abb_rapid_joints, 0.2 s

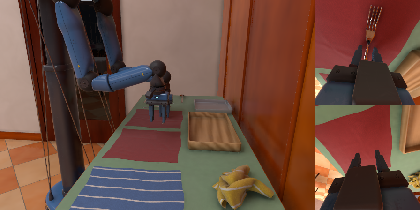R joints 1 4 103 0 -107 -86, 460 -222 108, 0 0 -100, 100 -8 0, 45. L joints -20 7 84 0 -91 111, 455 77 24, 0 0 -100, 100 1 0, 32. Torso joints 728. Base. Camera 597 -1183 468, -14 95 -29, 99 14 -1
T_ROB_R: MoveAbsJ [1.0,4.4,102.7,0.0,-107.0,-86.3], vmax, fine, tool0;
T_ROB_R: g_MoveTo 44.9;
T_ROB_L: MoveAbsJ [-20.2,7.0,84.3,0.1,-91.2,110.8], vmax, fine, tool0;
T_ROB_L: g_MoveTo 31.8;
Set_torso [728.4];
Set_base [0.0,0.0,0.0];

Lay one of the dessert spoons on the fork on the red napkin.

T_ROB_L: MoveAbsJ [-19.0,6.6,87.9,0.1,-94.5,109.5], vmax, fine, tool0;
Set_base [-0.1,0.0,0.0];
